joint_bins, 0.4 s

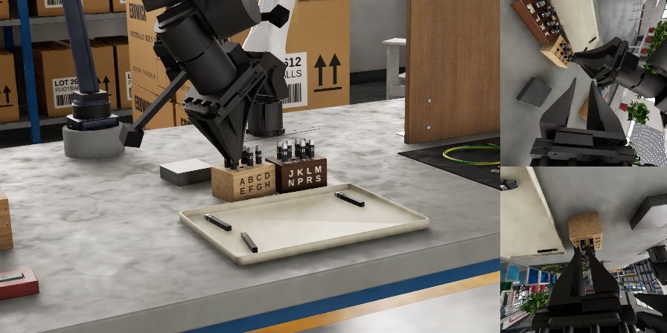R joints 42 30 83 45 62 -49, 374 48 64, -6 57 -82, -99 -11 -1, 13. L joints 66 -29 144 17 120 -83, 290 91 152, 72 -38 -57, 35 -52 78, 25. Camera 1297 -476 330, -83 50 -26, 52 85 -3

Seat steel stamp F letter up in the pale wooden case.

127 126 110 145 133 140 44 128 128 128 128 128 128 84
